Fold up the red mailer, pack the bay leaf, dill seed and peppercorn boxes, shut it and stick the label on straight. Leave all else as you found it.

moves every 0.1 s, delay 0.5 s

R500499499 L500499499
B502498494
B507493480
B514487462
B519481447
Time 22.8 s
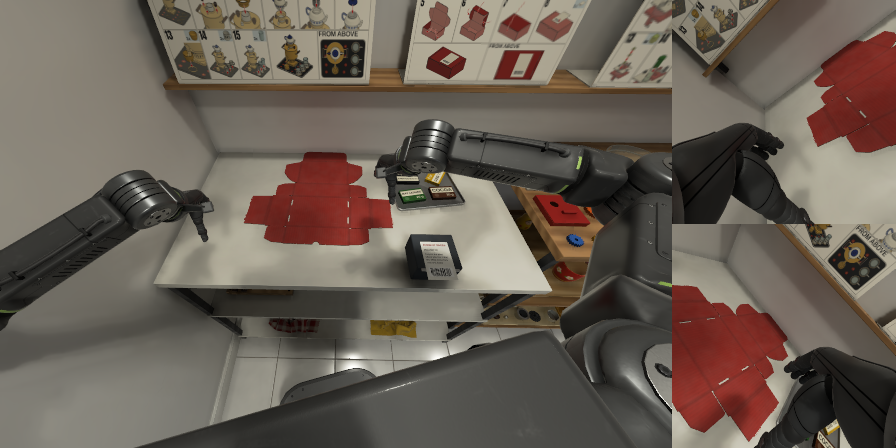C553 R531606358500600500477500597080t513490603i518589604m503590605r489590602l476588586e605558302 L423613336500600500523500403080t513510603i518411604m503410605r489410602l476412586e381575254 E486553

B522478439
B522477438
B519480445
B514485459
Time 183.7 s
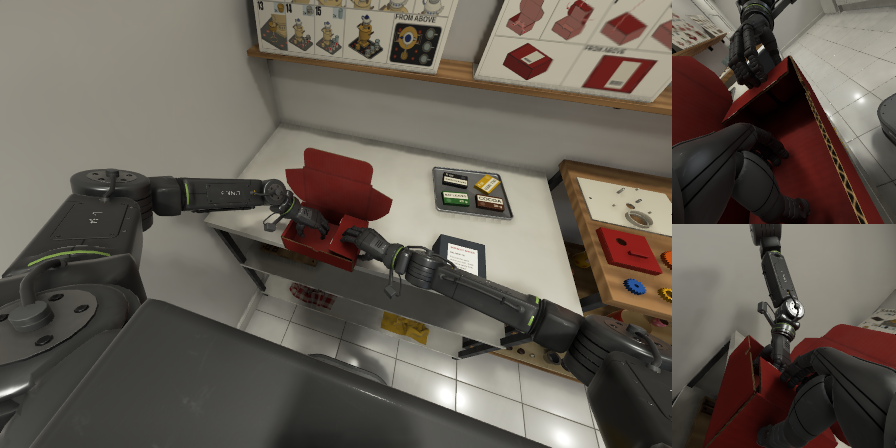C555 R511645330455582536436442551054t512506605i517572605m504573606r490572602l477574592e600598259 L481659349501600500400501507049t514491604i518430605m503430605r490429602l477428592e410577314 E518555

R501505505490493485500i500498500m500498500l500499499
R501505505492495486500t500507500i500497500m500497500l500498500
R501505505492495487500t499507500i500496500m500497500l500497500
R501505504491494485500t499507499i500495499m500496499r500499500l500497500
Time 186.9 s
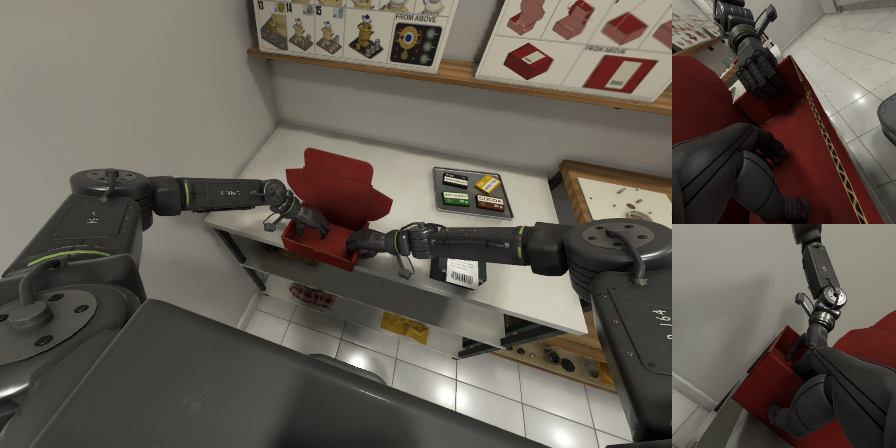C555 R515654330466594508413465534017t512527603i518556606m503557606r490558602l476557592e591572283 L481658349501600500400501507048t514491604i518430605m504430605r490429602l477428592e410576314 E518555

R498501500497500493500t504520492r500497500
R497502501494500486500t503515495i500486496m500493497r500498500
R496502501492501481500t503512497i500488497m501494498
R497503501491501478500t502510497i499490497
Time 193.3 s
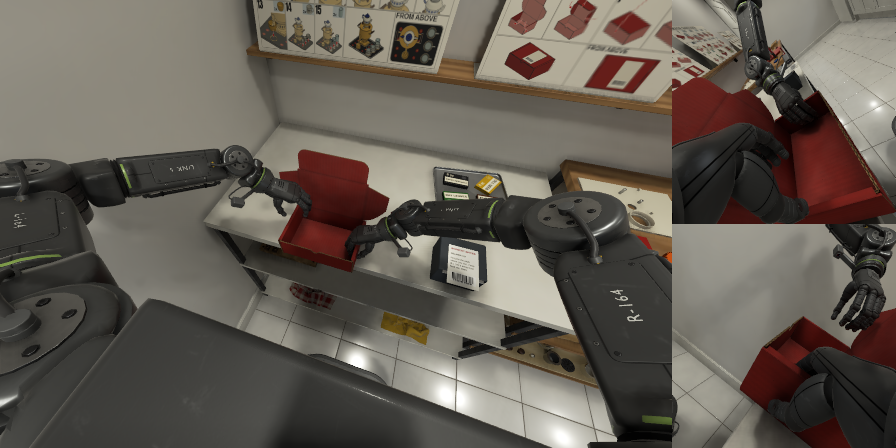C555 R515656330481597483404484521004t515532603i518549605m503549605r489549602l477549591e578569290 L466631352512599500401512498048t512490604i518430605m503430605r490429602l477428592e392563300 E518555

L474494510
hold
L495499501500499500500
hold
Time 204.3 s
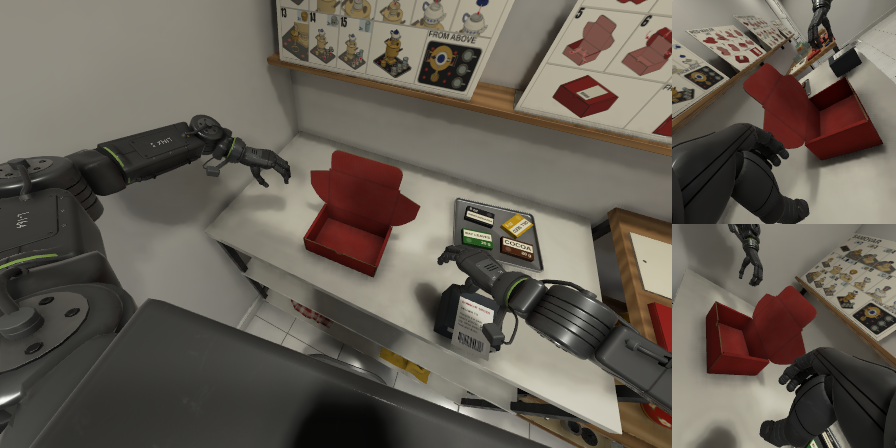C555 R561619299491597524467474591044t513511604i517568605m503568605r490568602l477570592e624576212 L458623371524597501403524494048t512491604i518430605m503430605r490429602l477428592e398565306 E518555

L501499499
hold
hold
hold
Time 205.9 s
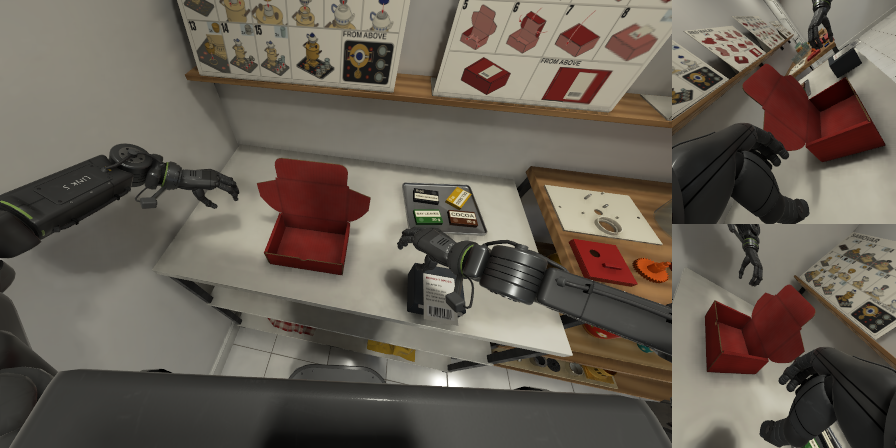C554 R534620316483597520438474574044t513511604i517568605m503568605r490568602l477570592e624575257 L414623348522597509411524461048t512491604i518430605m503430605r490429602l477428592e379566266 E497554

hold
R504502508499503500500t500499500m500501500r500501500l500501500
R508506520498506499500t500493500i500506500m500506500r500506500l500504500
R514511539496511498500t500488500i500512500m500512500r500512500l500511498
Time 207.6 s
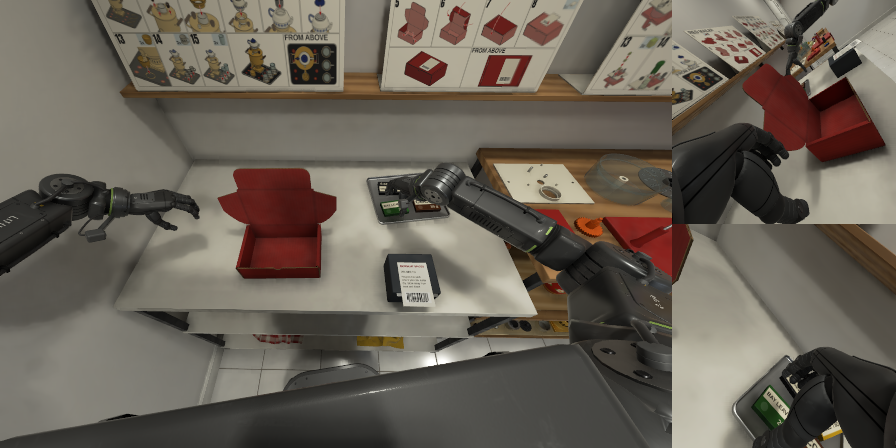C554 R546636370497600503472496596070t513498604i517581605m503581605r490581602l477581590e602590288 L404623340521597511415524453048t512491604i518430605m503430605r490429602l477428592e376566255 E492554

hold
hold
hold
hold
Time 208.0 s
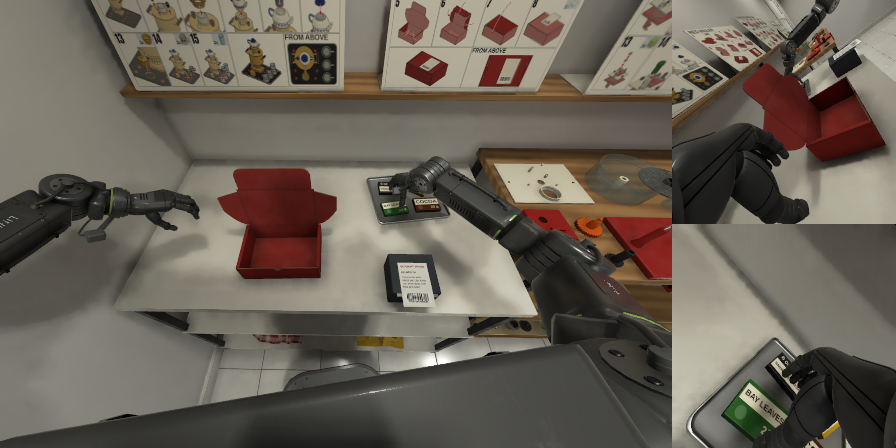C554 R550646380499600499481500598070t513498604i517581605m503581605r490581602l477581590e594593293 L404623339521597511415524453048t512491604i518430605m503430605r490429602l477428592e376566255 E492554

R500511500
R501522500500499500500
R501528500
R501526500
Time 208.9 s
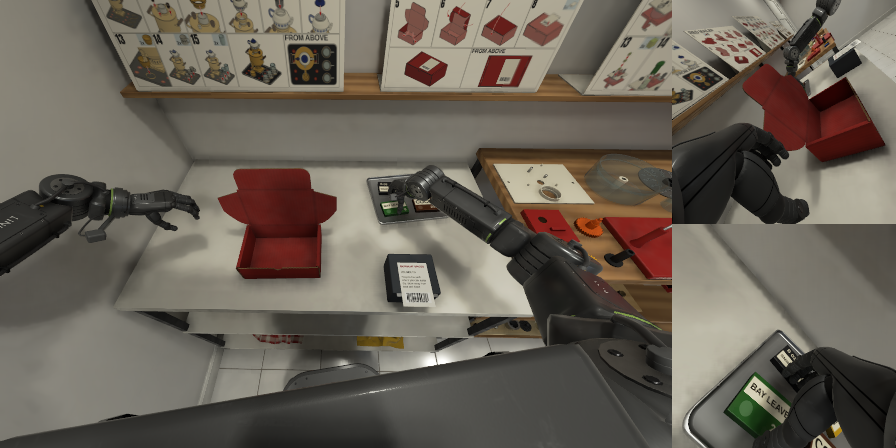C554 R550654381500600500482500598070t513498604i517581605m503581605r490581602l477581590e591596294 L404623340521597511415524453048t512491604i518430605m503430605r490429602l477428592e376566255 E492554

R501500499
hold
hold
Rt500506500i500496500m500494500r500496500l500495502
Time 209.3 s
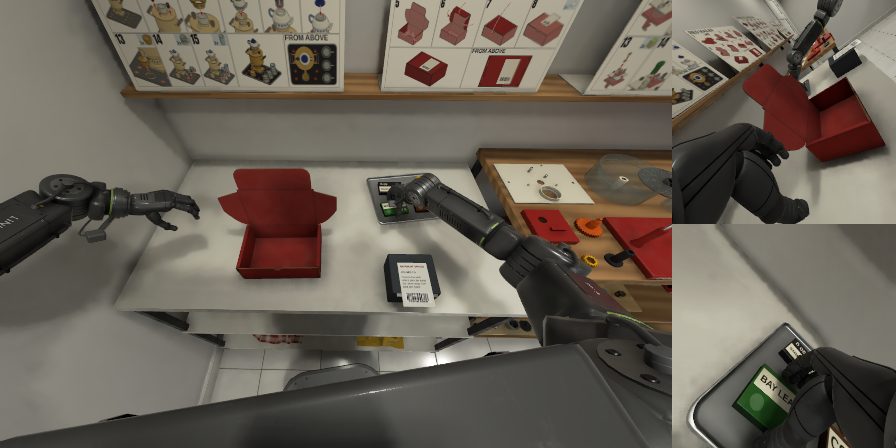C554 R550658381500600500482500598070t513498604i517581605m503581605r490581602l477581590e589597293 L404623340521597511415524453048t512491604i518430605m503430605r490429602l477428592e376566255 E492554

hold
Ri500496500r500496500l500495502
Rt500505500i500496500m500495500r500495500l500495501
Rt500505500i500496500m500495500l500495500
Rt500505500i500496500m500495500r500495500
Rt500501500i500496500m500495500r500495500l499497500
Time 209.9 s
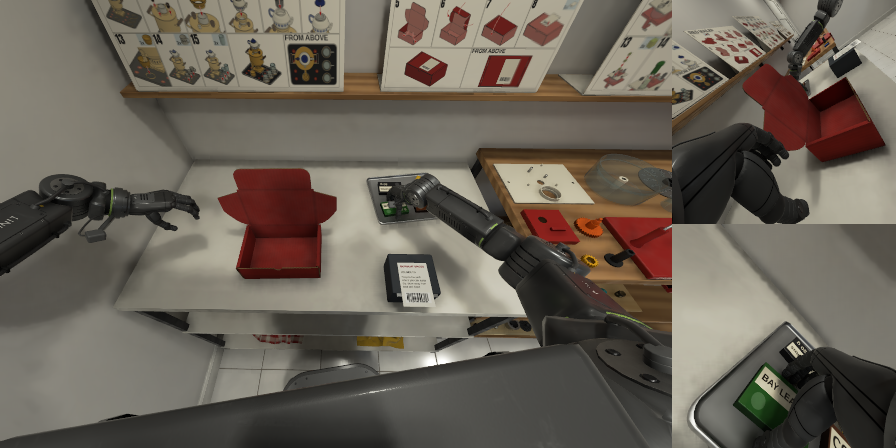C554 R550659381500600500482500598065t513500604i517579605m503578605r490579602l477578591e589597293 L404623340521597511415524453048t512491604i518430605m503430605r490429602l477428592e376566255 E492554

Ri500496500m501500500r500495500l499495500
Ri500496500m500501500r500495500l500495500
Rt500501500i500496500r500500499l500496500
Rt500508500i500498500m500498500r500499500l500501500
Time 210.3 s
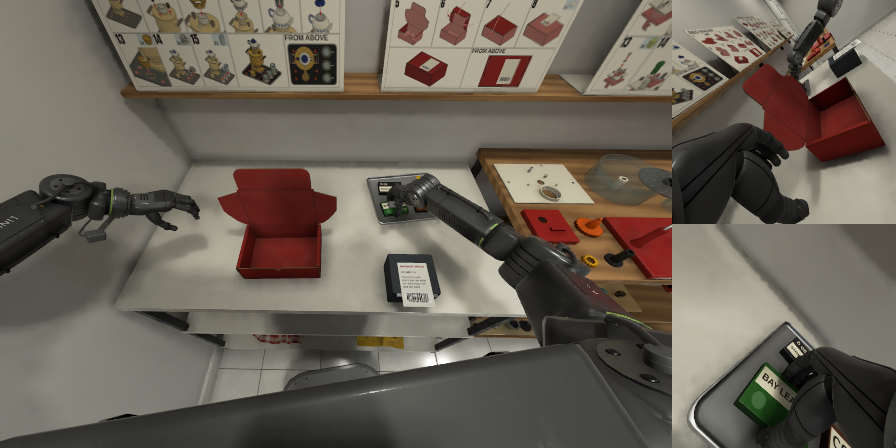C554 R550659381500600500482500598055t513506604i517574605m503572605r490574602l477571592e589597293 L404623340521597511415524453048t512491604i518430605m503430605r490429602l477428592e376566255 E492554

Rt500516500i500495500m500495500r500499500
Rt501522498i500492499m500494499r500498500
Rt501519498i500491499r500497500
R500498499t500519498i500489499m500494499l500499500
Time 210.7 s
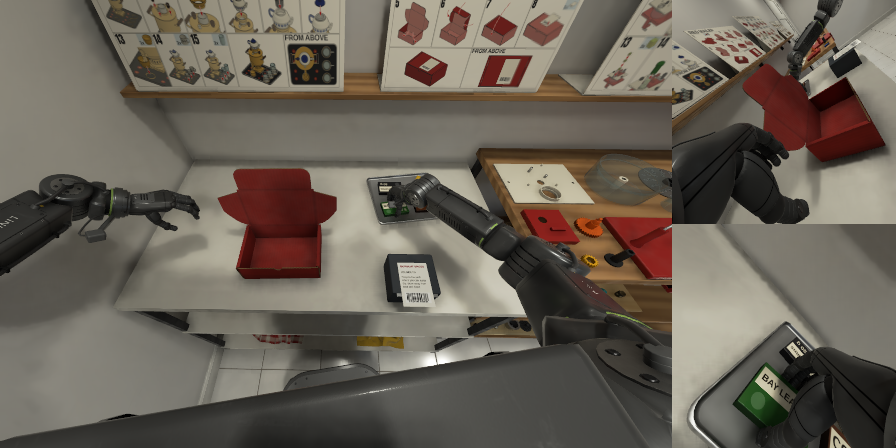C554 R550659381500600500482500598054t513504604i517571605m503572605r490570602l477566592e589597293 L404623340521597511415524453048t512491604i518430605m503430605r490429602l477428592e376566255 E492554

R500496499
R500489499
R501478499
R501465496500499500500
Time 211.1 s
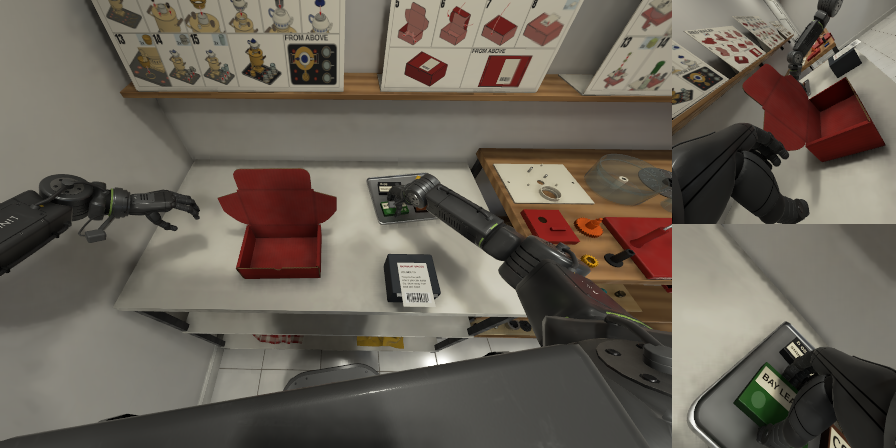C554 R550659381500600500482500598051t513507605i517571605m503571605r489571602l477567592e589597293 L404623340521597511415524453048t512491604i518430605m503430605r490429602l477428592e376566255 E492554

R502452491500496500500
R504449477500490500500
R508454459500483500500
R511463441500475500500e552469469
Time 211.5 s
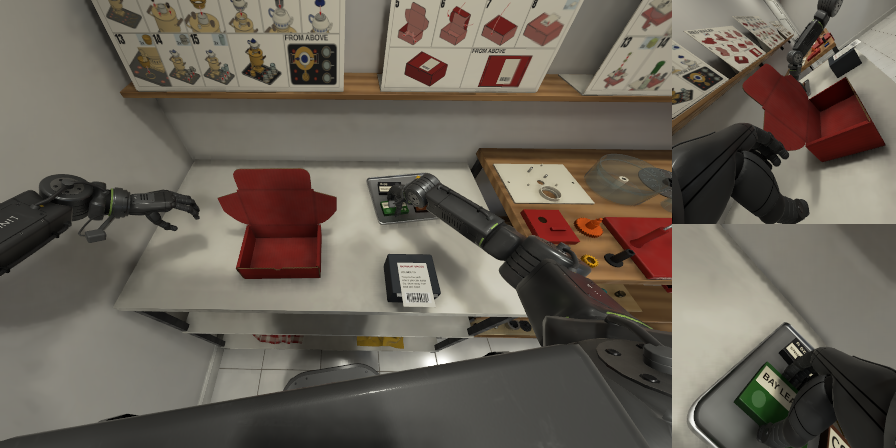C554 R550657381500600500482500598050t513507605i517571605m503571605r489570602l477566592e590596293 L404623340521597511415524453048t512491604i518430605m503430605r490429602l477428592e376566255 E492554

R513473427499469500500
R511479421499466500500
R507484421498465500500
R492487430498467500500
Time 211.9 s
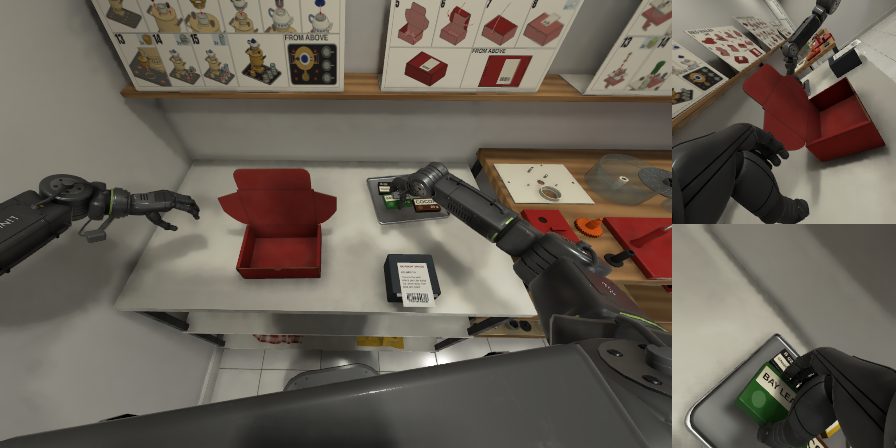C554 R550644378500600501477499597050t513507605i517571605m503571605r489570602l477566592e598591290 L404623339521597511415524453048t512491604i518430605m503430605r490429602l477428592e376566255 E492554

R472491445498471501500
R450495461498476501500
R433498474499480501500
R422500483499482501500
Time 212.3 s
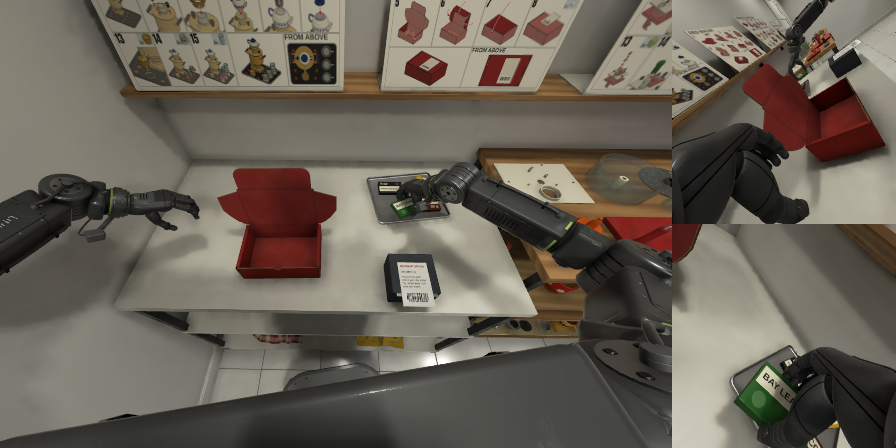C554 R554635358501600502448499586050t513507605i517571605m503571605r489570602l477566592e614579278 L403623340521597511415524453048t512491604i518430605m503430605r490429602l477428592e376566255 E492554

R417501486499484500500
R415500488500484500500
R414500488500485500500
R414500489501484501500t499518498e439526539
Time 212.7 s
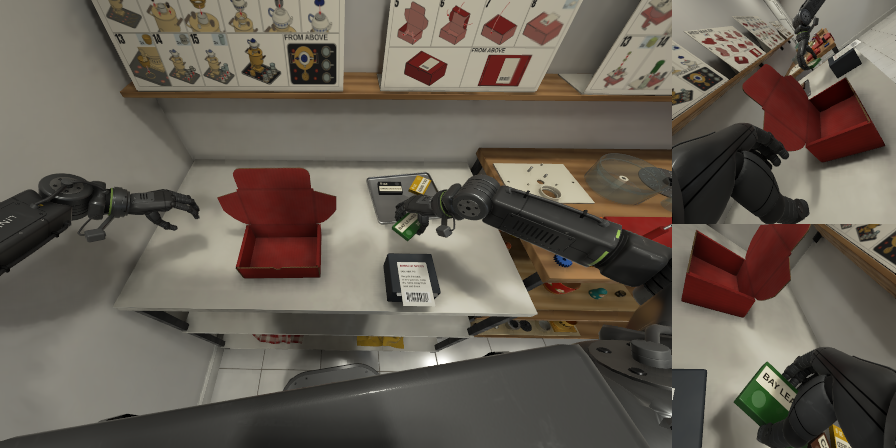C554 R545632342500600501425500566050t513507605i517571605m503571605r489570602l477566592e615579277 L403623340521597511415524453048t512491604i518430605m503430605r490429602l477428592e376566256 E492554

R414500489500484501500
R415501490501484501500
R414503492500484500500
R416505494501484500500
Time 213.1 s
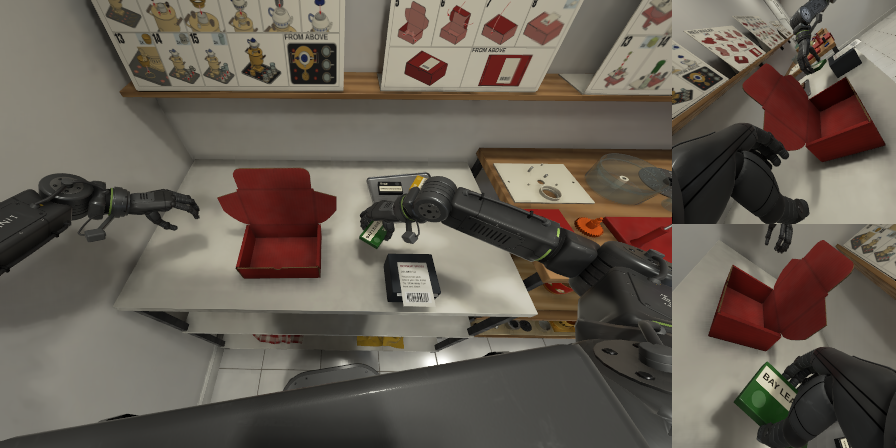C554 R520633337500600500415501552050t513507605i517571605m503571605r489570602l477566592e601590288 L404623340521597511415524453048t512491604i518430605m503430605r490429602l477428592e376566255 E492554

R417507496501484500500
R427507497501486501500
R442506498501489501500
R461504498501492501500
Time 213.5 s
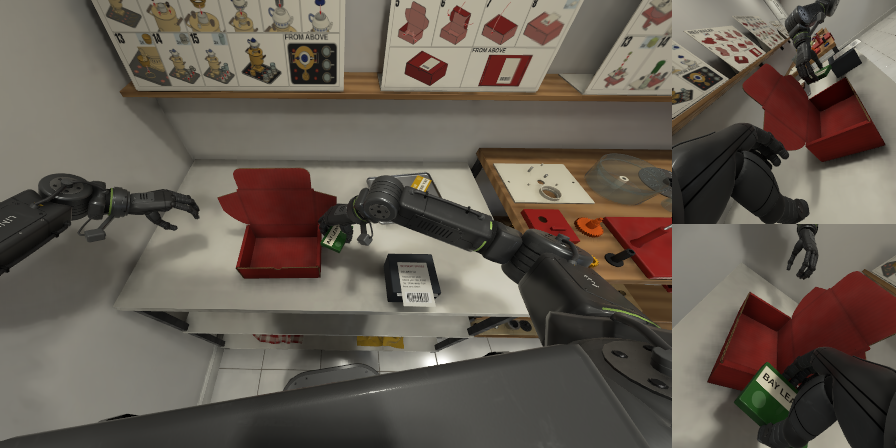C554 R494633335500600500407500537050t513507605i517571605m503571605r489570602l477566592e581596299 L404623340521597511415524453048t512491604i518430605m503430605r490429602l477428592e376566255 E492554

R479502499
hold
hold
hold
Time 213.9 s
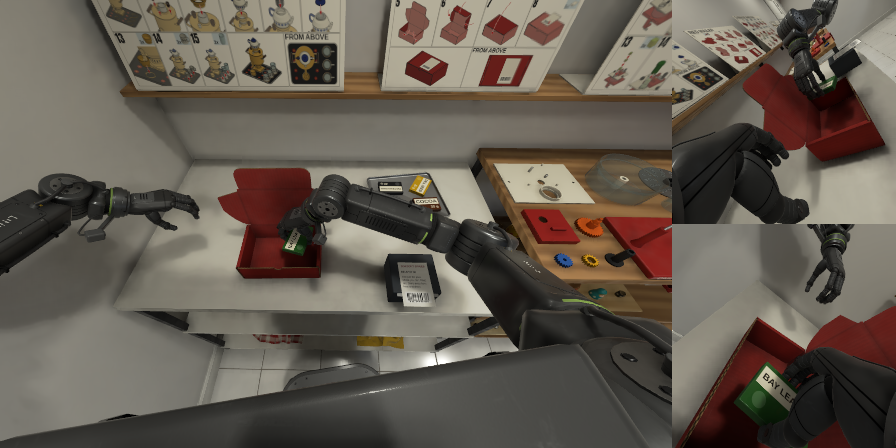C554 R470636334501600500402501522050t513507605i517571605m503571605r489570602l477566592e560597305 L404623340521597511415524453048t512491604i518430605m503430605r490429602l477428592e377566255 E492554

hold
R501506499
R501515499
R501530499
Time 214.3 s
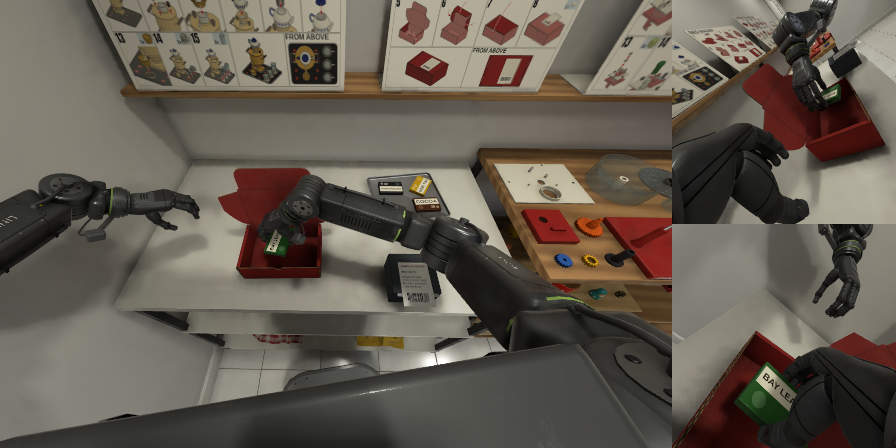C554 R462636334501600500401501516050t513507605i517571605m503571605r489570602l477566592e555597306 L404623340521597511415524453048t512491604i518430605m503430605r490429602l477428592e377566255 E492554

R501541499
R501546499
R501544499
R502535499
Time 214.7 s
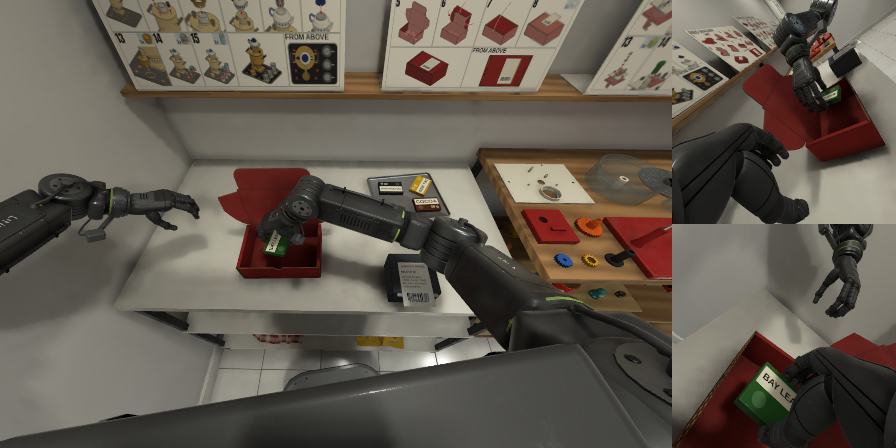C554 R462638334500600500401500517050t513507605i517571605m503571605r489570602l477566592e554598305 L404623340521597511415524453048t512491604i518430605m503430605r490429602l477428592e377566255 E492554

R502525499
R502516499
R501510499
hold
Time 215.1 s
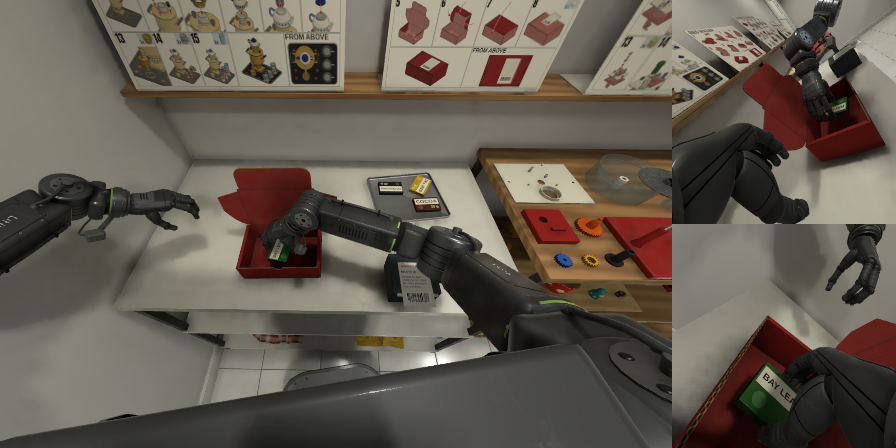C554 R462651334500600500401500516050t513507605i517571605m503571605r489570602l477566592e553602302 L404623340521597511415524453048t512491604i518430605m503430605r490429602l477428592e377566255 E492554

hold
hold
hold
Rt499514499i500492500m501495500
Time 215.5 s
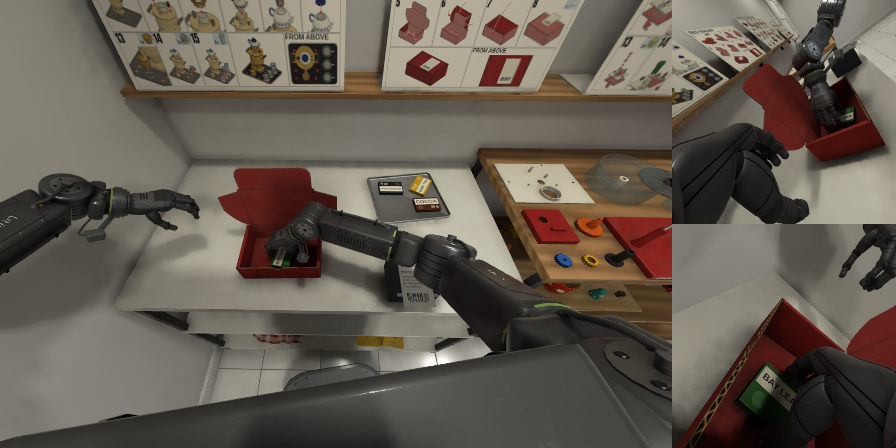C554 R462658334500600500401500516050t513507605i517571605m503571605r489570602l477566592e552604300 L404623340521597511415524453048t512491604i518430605m503430605r490429602l477428592e377566255 E492554

Rt500505500i500497500m500498500r500499500
Rt500499500i500501500m500501500r500501500l500501500
Rt500499500r500502500l500502500
Rt500499500i500502500m500502500r500503500l500503500
Rt500498500i500503500m500503500r500503500l500503500
Rt500495500i500506500m500506500r500506500l500506500
Rt500493500i500508500m500508500r500508500l500512497
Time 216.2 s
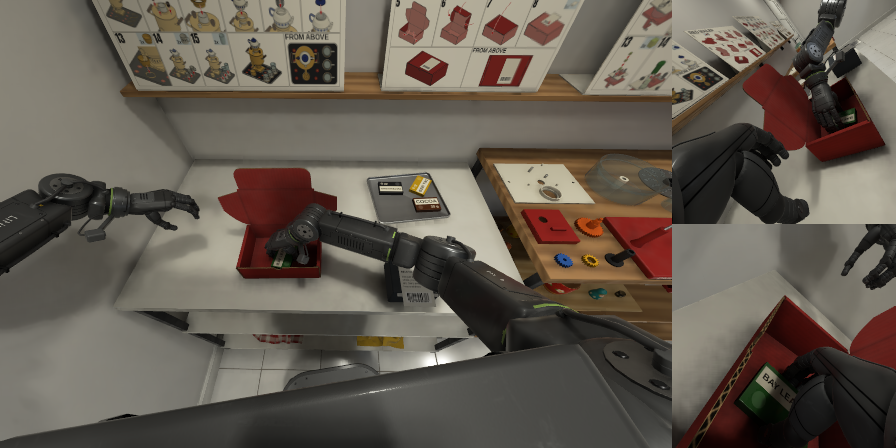C554 R462658334500600500401500517053t513505605i517572605m503571605r489571602l477567592e551604300 L404623340521597511415524453048t512491604i518430605m503430605r490429602l477428592e377566255 E492554

Ri500506500m500506500
Rt500497500
R501498499
R501493499l500501500
R501485499
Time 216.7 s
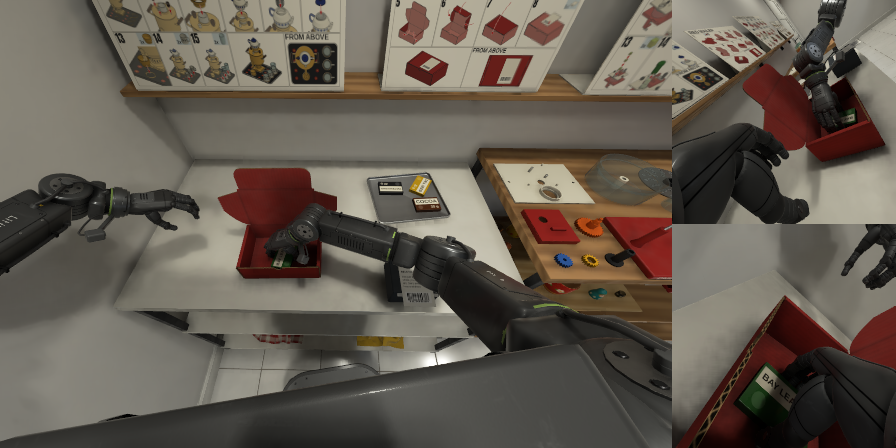C554 R462658334500600500401500517064t513501605i517578605m503577605r489578602l477575591e552604300 L404623340521597511415524453048t512491604i518430605m503430605r490429602l477428592e377566255 E492554

R501472499
R501462499e506486511
R501461500
R502468499
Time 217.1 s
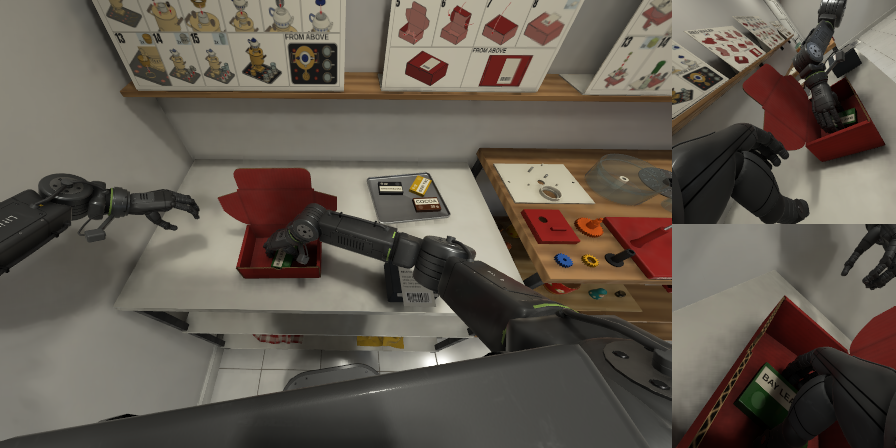C554 R462658334500600500401500517070t513498605i517581605m503580605r489581602l477581589e552604300 L404623340521597511415524453048t512491604i518430605m503430605r490429602l477428592e377566255 E492554

R501479499
hold
hold
hold
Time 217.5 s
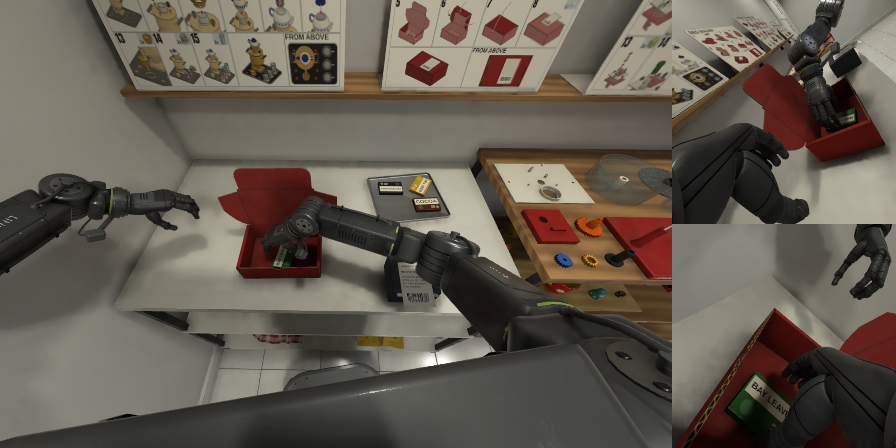C554 R462649334500600501401500517070t513498605i517581605m503580605r489581602l477582589e553601302 L404623340521597511415524453048t512491604i518430605m503430605r490429602l477428592e377566255 E492554

hold
hold
R501498499
Re500502502 L501498499e500503501
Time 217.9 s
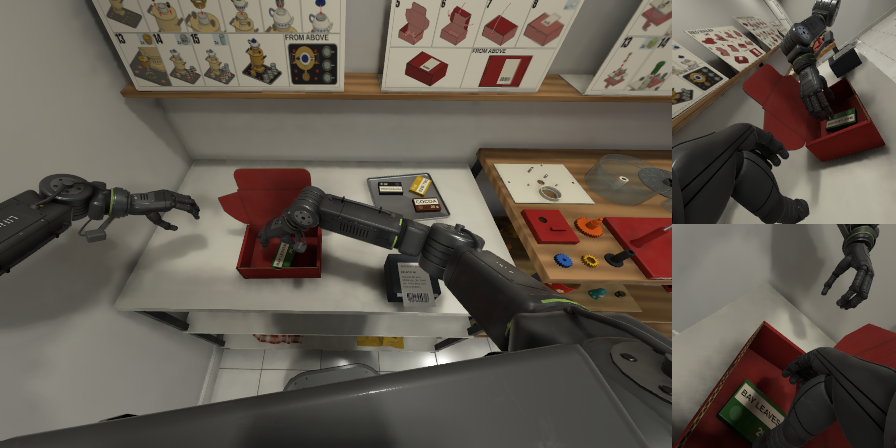C554 R462644334500600500401500517070t513498605i517581605m503580605r489581602l477582589e554600304 L404623340521597511415524453048t512491604i518430605m503430605r490429602l477428592e377566255 E492554

Re500505503 Le500506500
Re500508504 Le499509499
Re500511505 Le499512499
Re501514506 Le498514498
Re501516507 Le498517498
Re500517507 Le498518498
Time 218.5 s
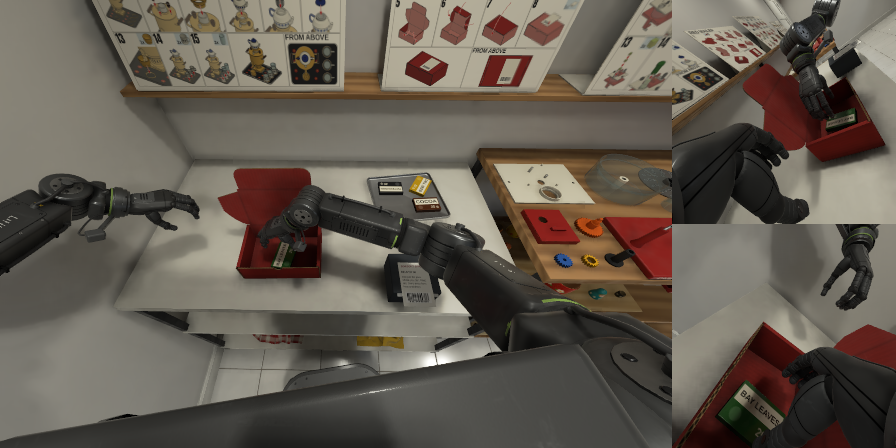C554 R462643334500600500401500516070t513498605i517581605m503580605r489581602l477582589e554599304 L404622340521597511415524453048t512491604i518430605m503430605r490429602l477428592e376566255 E492554

Re500517507 Le498519499
Re499517507 Le499519499
Re499516507 Le499518499
Re499514506 L501499499e499517500
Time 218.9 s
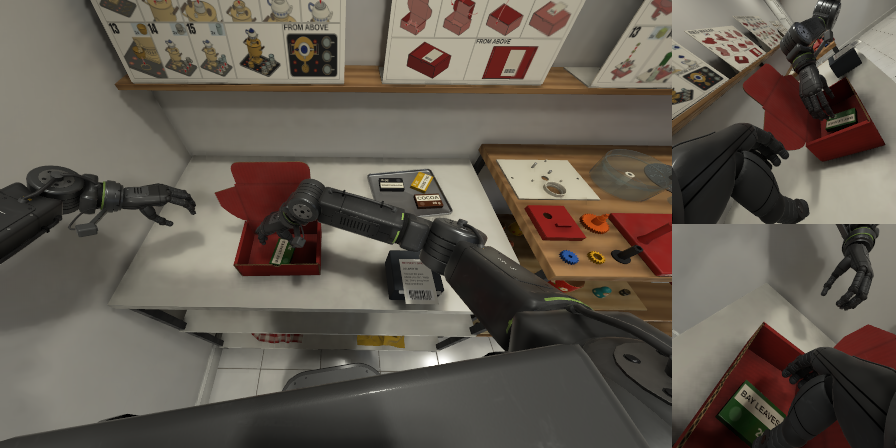C554 R462637334500600501401500517070t513498605i517581605m503580605r489581602l477582589e555597306 L404616340521597511415524453048t512491604i518430605m503430605r490429602l477428592e376563254 E492554

Re499512505 Le500514501
R501500500
hold
R501500499
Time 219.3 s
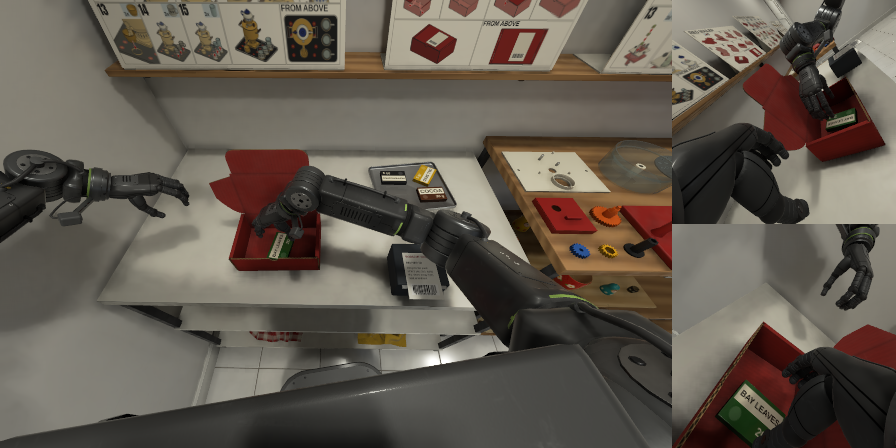C554 R462628334500600501401500517070t513498605i517581605m503580605r489581602l477582589e555594308 L404608340521597511415524453048t512491604i518430605m503430605r490429602l477428592e375561253 E492554

hold
hold
R503492499
R507485498503501500500
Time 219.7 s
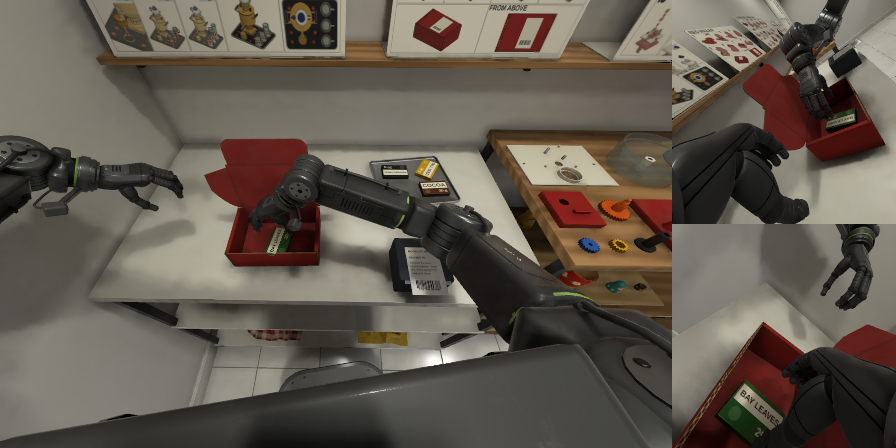C554 R462624334500600500401500517070t513498605i517581605m503580605r489581602l477582589e555592309 L404603340521597511415524453048t512491604i518430605m503430605r490429602l477428592e375559253 E492554

R518477497510501498500
R530474496519502497500e530485506
R545479495528503494500e545481505
R556486494535504493500e553484499
R564491495536504493500
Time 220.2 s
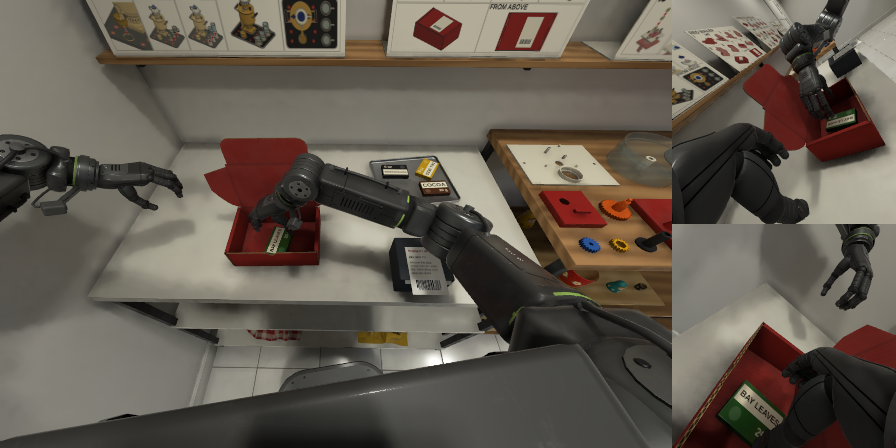C554 R462622334500600501401500517070t513498605i517581605m503580605r489581602l477582589e555591309 L404603340521597511415524453048t512491604i518430605m503430605r490429602l477428592e375559253 E492554

R570493497534504493500
R575495501525504495500
R580496505516505496500 L501500499
R584498509508505497500
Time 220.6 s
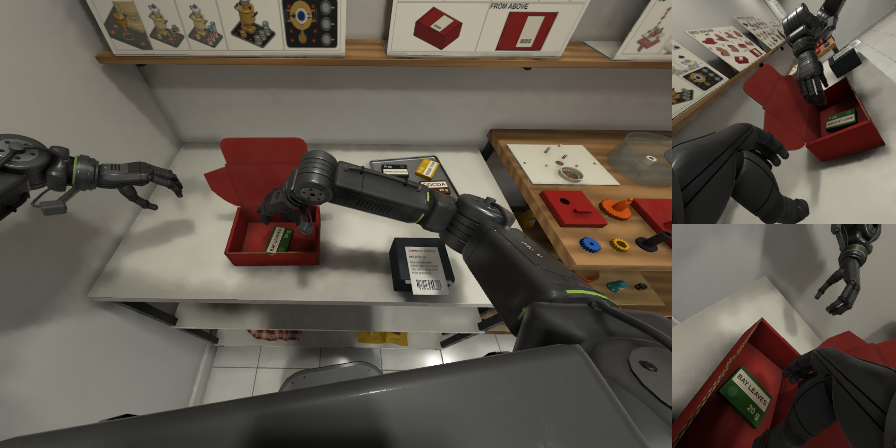C554 R473615334505597525402500520070t513498605i517581605m503580605r489581602l477582589e567586311 L404602340521597511415524453048t512491604i518430605m503430605r490429602l477428592e375559253 E492554

R587498512504506498500
R588499513502506499500
R589498514501506499500
R588498514500506499500
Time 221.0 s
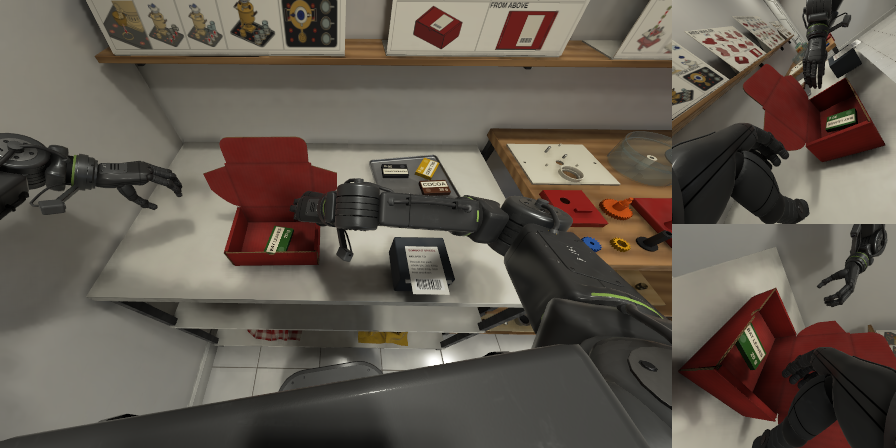C554 R495613335512584552403499524070t513498605i517581605m503580605r489581602l477582589e587584304 L404602340521597511415524453048t512491604i518430605m503430605r490429602l477428592e375559253 E492554

R586498516500506499500
R579500525500506500500
R570501536500506500500
R559503552500507500500
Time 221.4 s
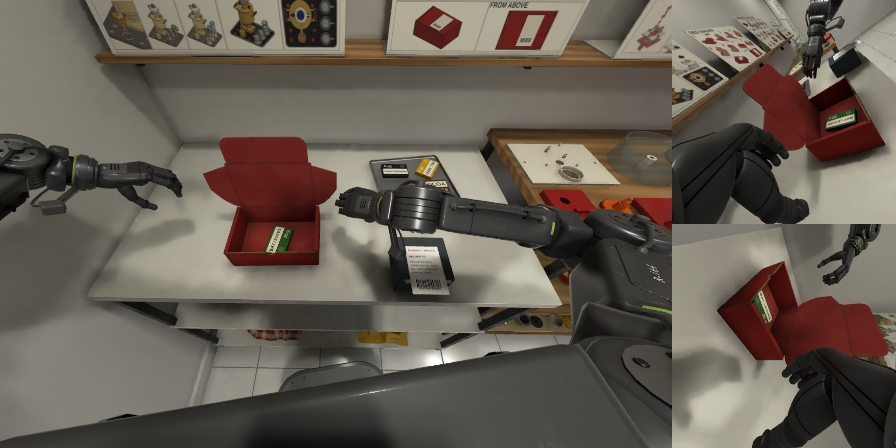C554 R521612339516582555404499529070t513498605i517581605m503580605r489581602l477582589e608576289 L403602340521597511415524453048t512491604i518430605m503430605r490429602l477428592e374559253 E492554

R549505565500507500500
R542506574500508500500
R538507578501508500500
R536507579501507500500
